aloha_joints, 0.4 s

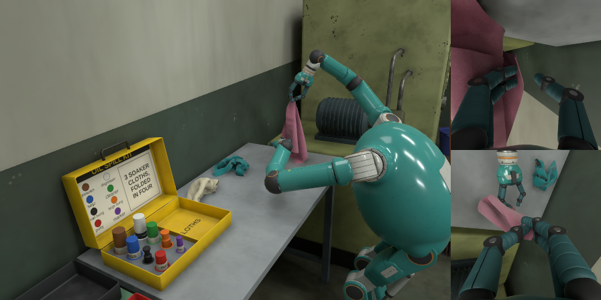R joints 140 73 -64 95 104 -97 32, 526 -165 1203, 43 18 -88, 78 41 47, 0, tips 0 -1 144, 12 0 146, -12 4 147. L joints 91 38 -59 101 -144 32 129, 593 -154 959, 51 -82 -28, 85 53 0, 27, tips 0 22 145, 12 -22 147, -12 -21 146. Torso joints 385. Base. Camera -196 1475 1643, 54 -76 -37, -83 -56 -6
[1.587, 0.668, -1.027, 1.760, -2.517, 0.554, 2.249, 0.21, 0.000, 0.022, 0.145, 0.012, -0.022, 0.147, -0.012, -0.021, 0.146, 2.438, 1.274, -1.116, 1.657, 1.817, -1.701, 0.558, 0.00, 0.000, -0.001, 0.144, 0.012, 0.000, 0.146, -0.012, 0.004, 0.147, 0.385, 0.000, 0.000, 0.000]

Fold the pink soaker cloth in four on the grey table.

[1.587, 0.660, -1.026, 1.753, -2.519, 0.555, 2.247, 0.23, 0.000, 0.023, 0.146, 0.012, -0.023, 0.147, -0.012, -0.023, 0.147, 2.438, 1.274, -1.116, 1.657, 1.818, -1.701, 0.560, 0.00, 0.000, 0.027, 0.124, 0.012, -0.024, 0.131, -0.012, -0.020, 0.131, 0.385, 0.000, 0.000, 0.000]
